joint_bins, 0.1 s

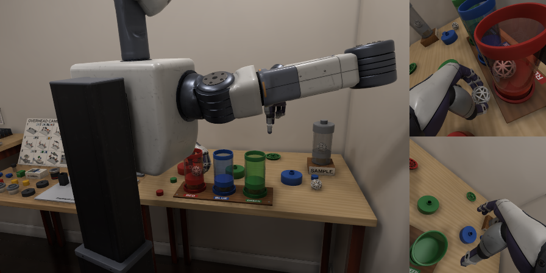R joints 114 65 -117 126 63 -54 57, 506 -220 1093, 4 1 -100, 96 26 4, 96, tips 15 -12 123, 24 106 124, 7 107 125, -10 41 66, -22 40 60. L joints 79 40 -113 94 119 -34 -41, 460 84 872, -25 -6 -97, -24 97 0, 34, tips 15 -20 124, 24 -69 125, 6 -69 125, -10 -40 60, -21 -40 54. Torso joints 778. Base. Camera -520 -517 1391, 83 47 -30, 48 -87 -5

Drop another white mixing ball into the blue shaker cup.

128 128 128 128 128 128 128 255 128 128 128 128 128 128 128 128 128 128 128 128 128 128 128 139 130 127 135 130 122 129 52 128 128 128 128 128 128 128 129 128 128 128 128 128 128 127 128 128 128 128
